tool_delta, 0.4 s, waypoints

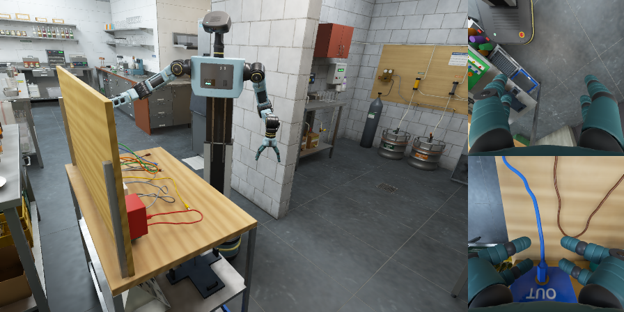R -742 565 1405, 3 100 2, 64 0 -76, 37, tips 19 -26 111, 19 26 111, -19 26 111, -19 -26 111. L 234 587 1386, 0 100 0, 100 0 -7, 112, tips 19 66 131, 19 -66 131, -19 -66 131, -19 66 131. Base. Camera 1540, 2 39 92, 100 -5 0

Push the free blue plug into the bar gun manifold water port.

R578497468501496501499t500500500i500500500m500500500r500500500 L501500500t500500500r500500500 B500500500
